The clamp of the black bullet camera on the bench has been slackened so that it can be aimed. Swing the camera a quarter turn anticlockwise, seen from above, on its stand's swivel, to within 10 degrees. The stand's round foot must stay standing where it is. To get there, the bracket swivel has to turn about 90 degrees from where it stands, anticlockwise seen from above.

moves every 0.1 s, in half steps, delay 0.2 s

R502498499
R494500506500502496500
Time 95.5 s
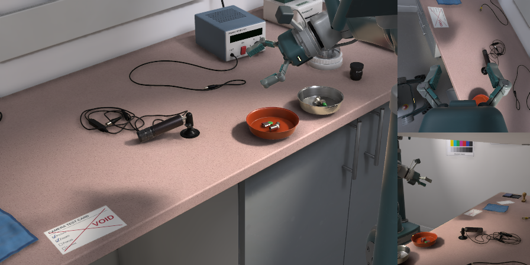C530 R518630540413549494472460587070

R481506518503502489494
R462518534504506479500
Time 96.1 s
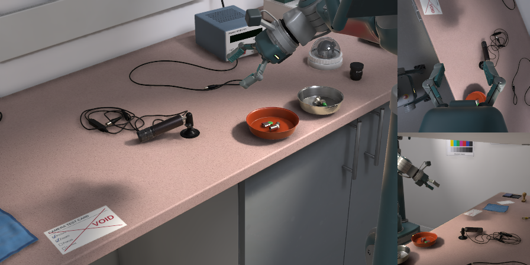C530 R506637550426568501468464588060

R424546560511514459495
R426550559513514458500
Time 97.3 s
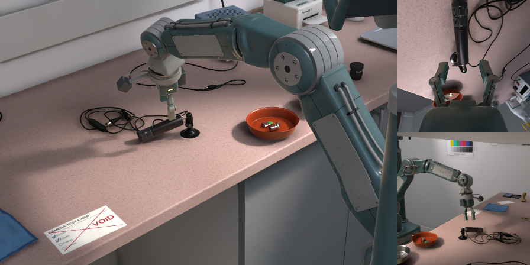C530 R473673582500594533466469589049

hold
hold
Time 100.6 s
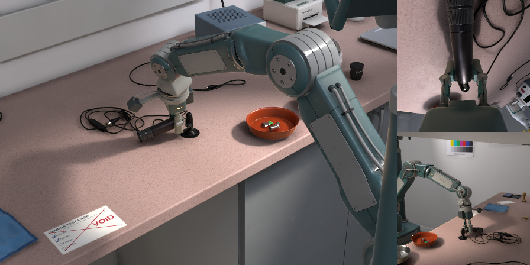C530 R476686587498594534461468586024

R507514492499472498500
R506514490499468498500
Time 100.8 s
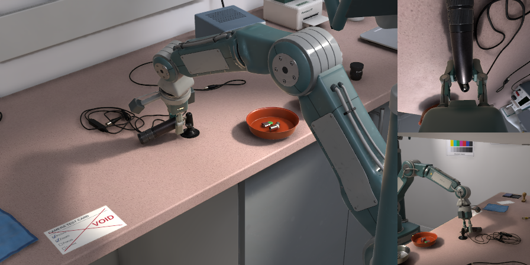C530 R477686586495594533454468583024

R507514489499466498500
R508514491499464498500
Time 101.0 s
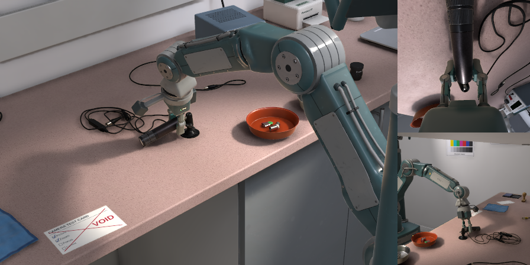C530 R477686585491594533445468577024

R510514489499464498500
R511514491499464498500
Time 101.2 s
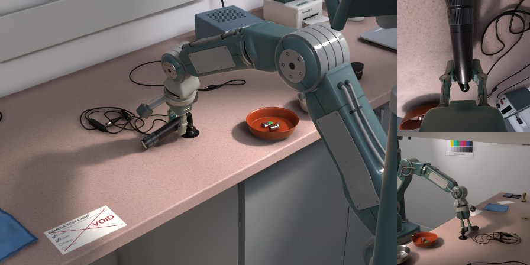C530 R477686584486594531433468567024

R511514491498464497500
R511514491498466497500
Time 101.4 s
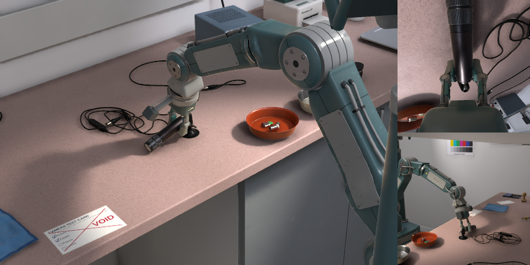C530 R478686583481594529425468557024

R511514491498466497500
R512514493498464497500
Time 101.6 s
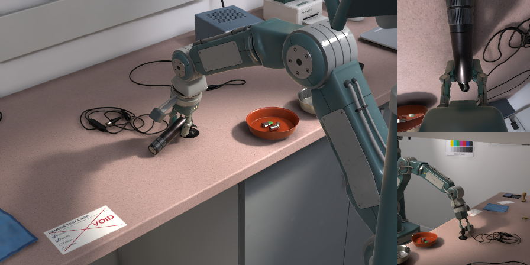C530 R479686583478594526418468547024

R512514493500464496500
R513514495501464497500
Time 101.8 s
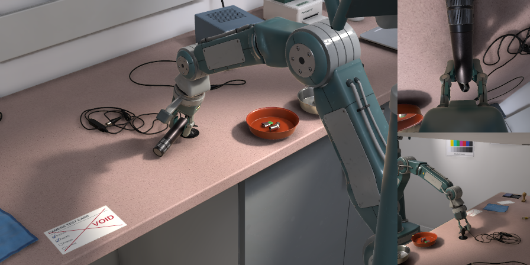C530 R479686582476594524414468539024

R513514495499464498500
R513514495498464497500
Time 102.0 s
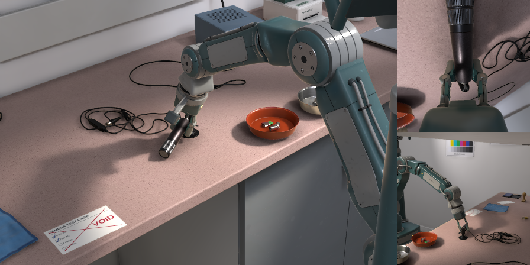C530 R481686581472594520409468524024

R513514495500464496500
R514514496501464497500
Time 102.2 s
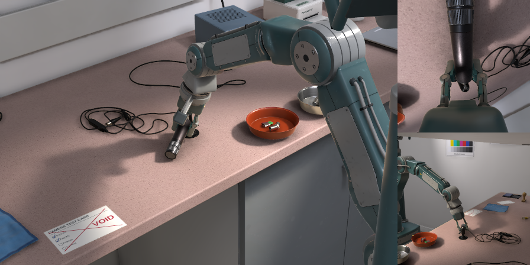C530 R482686581470594516406468512024

R514514496499464498500
R514514496499464498500
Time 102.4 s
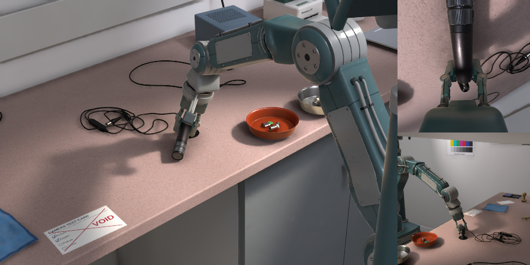C530 R483686581468594512405468499024

R515514498498464497500
R513514499500466496500
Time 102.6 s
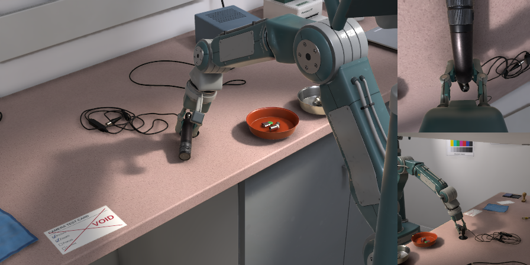C530 R484686581467594508406468487024

R513514499501468497500
R512514500499470498500
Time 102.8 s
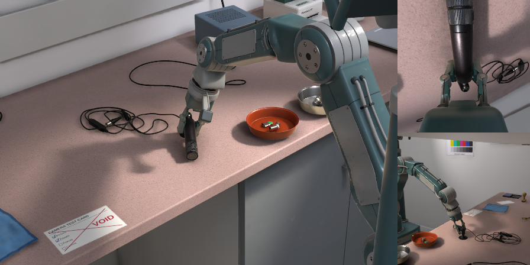C530 R484686581466594505408468478024

R512514500499476498500
R509514499499482498500
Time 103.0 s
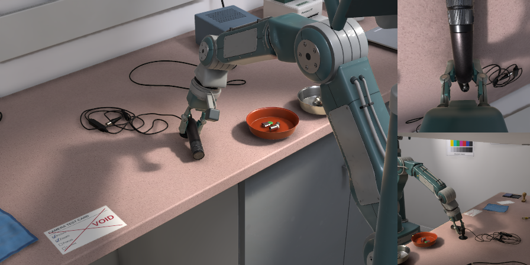C530 R485686581466594500411468466024

R506512499499488498500
R504508500
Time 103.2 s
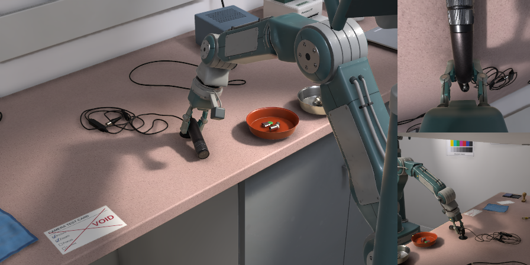C530 R486686581466594499413468462024

R503502498
hold
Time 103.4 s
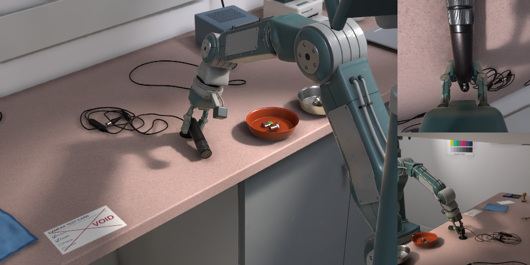C530 R486686581466594498414468460024

hold
R503502498501500497524
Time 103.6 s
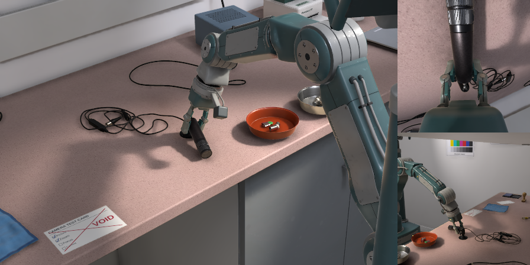C530 R486686581466594498414468460024

hold
hold
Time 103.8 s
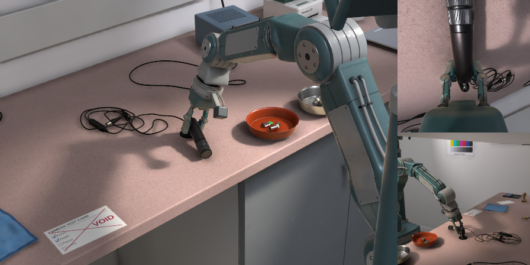C530 R486686581467594498414469460026

hold
hold
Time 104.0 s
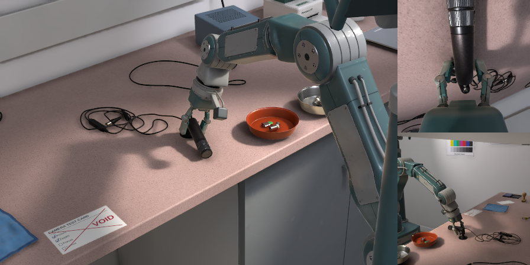C530 R486687581467594498414469460048

R504488500
R509478499
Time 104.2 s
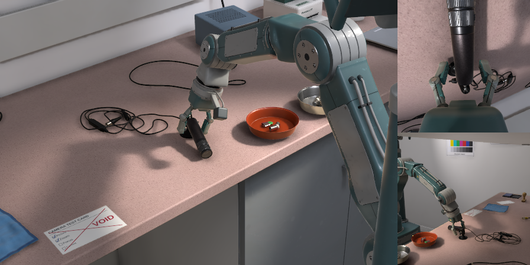C530 R486687581467595498414469460048

R516462495
R523450491
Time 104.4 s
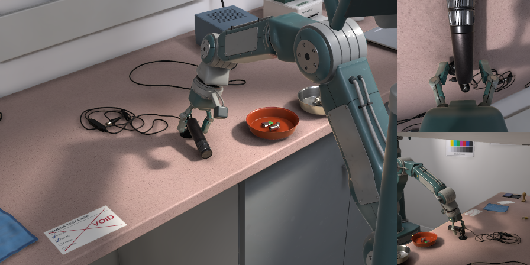C530 R487685581467595498414469460048

R528444488
R529444486
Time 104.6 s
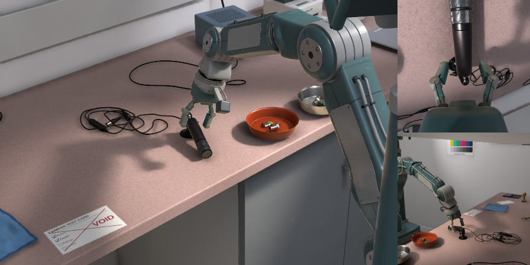C530 R489680580467594498414469460048

R522450487
R517462493
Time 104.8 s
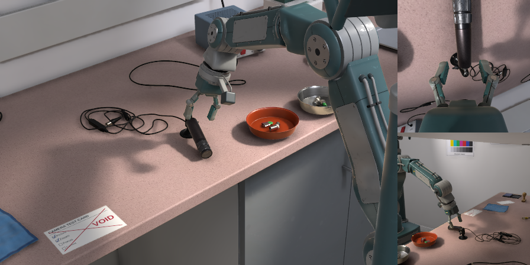C530 R492673578467594498414469460048

R511476498
hold
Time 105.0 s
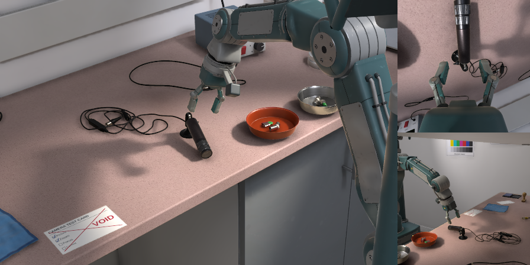C530 R493670578467594498414469460048

R502496499
hold
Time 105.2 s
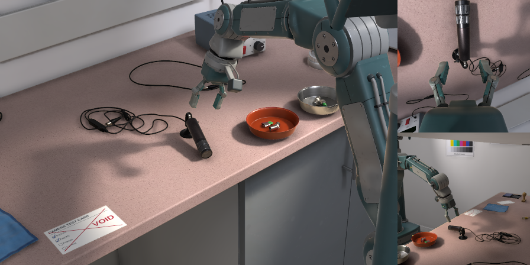C530 R494669578467595498414469460048

hold
hold
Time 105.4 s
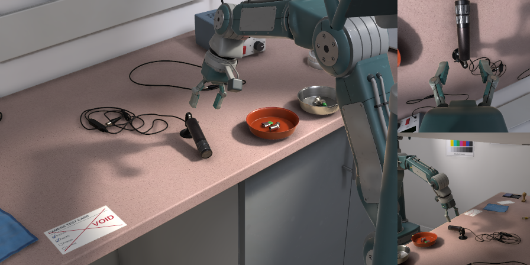C530 R494669578467595498414469460048

hold
hold
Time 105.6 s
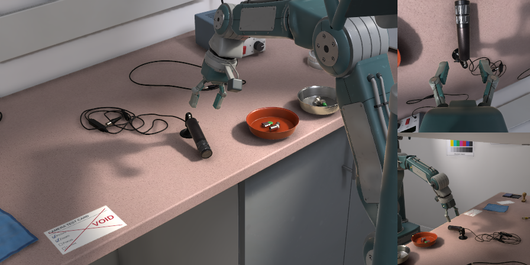C530 R494669578467595498414469460048

hold
hold
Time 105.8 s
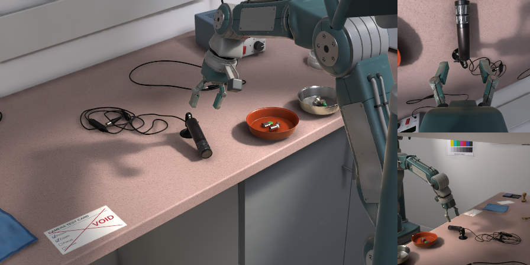C530 R494669578467595498414469460048

hold
hold
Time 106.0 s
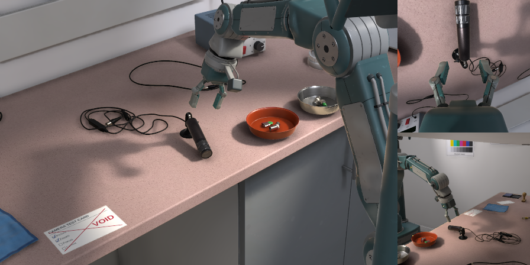C530 R494669578467595498414469460048

done
